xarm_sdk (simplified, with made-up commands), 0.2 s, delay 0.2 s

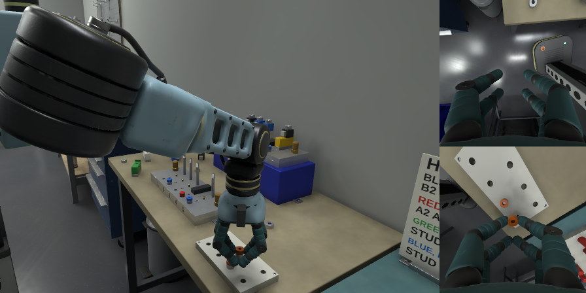R 259 -428 927, 0 0 -100, 68 -73 0, 11, tips 19 -13 131, 19 14 131, -19 7 128, -19 -8 128. L 245 449 1030, 0 0 -100, -25 -97 0, 32, tips 19 24 131, 19 -24 131, -19 -24 131, -19 24 131. Base. Camera -93 -752 1288, 64 71 -30, 74 -67 2
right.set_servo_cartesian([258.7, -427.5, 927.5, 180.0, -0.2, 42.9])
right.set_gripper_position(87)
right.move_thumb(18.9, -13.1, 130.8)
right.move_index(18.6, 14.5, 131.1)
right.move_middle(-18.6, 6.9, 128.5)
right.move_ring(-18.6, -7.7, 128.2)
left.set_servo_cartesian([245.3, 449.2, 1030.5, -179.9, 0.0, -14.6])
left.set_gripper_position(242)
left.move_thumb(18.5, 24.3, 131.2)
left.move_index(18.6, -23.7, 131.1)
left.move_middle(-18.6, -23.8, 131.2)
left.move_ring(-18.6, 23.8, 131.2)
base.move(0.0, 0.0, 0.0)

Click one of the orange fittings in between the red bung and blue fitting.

right.set_servo_cartesian([288.8, -316.8, 942.9, 180.0, -0.1, 36.1])
right.set_gripper_position(0)
right.move_thumb(18.8, -6.8, 128.3)
right.move_index(18.6, 4.7, 127.3)
right.move_middle(-18.6, 6.1, 127.8)
right.move_ring(-18.6, -6.6, 127.8)
left.set_servo_cartesian([245.7, 449.6, 1030.3, -180.0, 0.0, -14.6])
left.set_gripper_position(243)
left.move_thumb(18.5, 24.4, 131.1)
left.move_index(18.6, -23.5, 131.3)
left.move_middle(-18.6, -24.1, 131.2)
left.move_ring(-18.6, 24.1, 131.3)
base.move(0.0, -0.2, 0.0)
